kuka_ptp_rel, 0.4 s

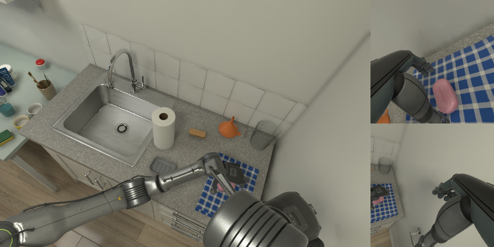R joints 122 7 34 13 -115 27, 708 44 630, 0 0 -100, 100 0 0, 114, tips 18 -13 147, 25 124 148, 5 125 149, -15 125 145, -33 123 122. L joints 60 19 55 24 -76 -20, 900 272 68, 6 12 -99, -91 41 0, 108, tips 17 7 148, 29 -119 149, 7 -119 149, -12 -48 76, -26 -47 70. Torso joints 739. Camera 508 31 1088, 26 50 -83, 93 -35 7

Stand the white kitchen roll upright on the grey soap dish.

R: PTP_REL {A1 -0.01, A2 0.00, A3 0.06, A4 0.00, A5 -0.04, A6 0.01}
L: PTP_REL {A1 0.04, A2 0.05, A3 0.11, A4 0.03, A5 -0.14, A6 0.03}
L: GRIP(108.1)
L: SET_ring({ring_x 0.0, ring_y -0.1, ring_z 1.2})
L: SET_little({little_x 0.8, little_y 0.0, little_z 1.1})
